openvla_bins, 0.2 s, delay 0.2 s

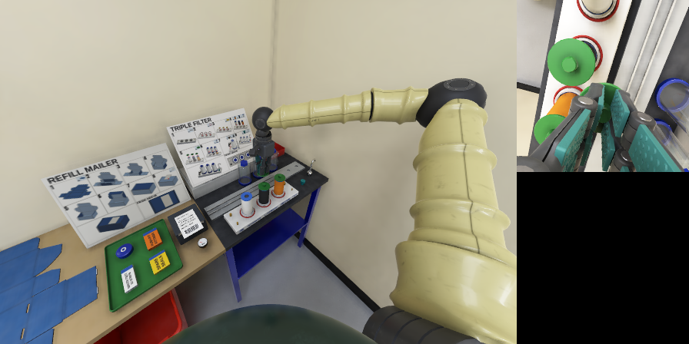R 21 -13 771, 0 77 64, -61 -50 61, 10. Base. Head -16 39. Camera 1464, 0 -78 -63

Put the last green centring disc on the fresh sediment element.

109 148 105 128 128 128 15 128 128 128 128 128
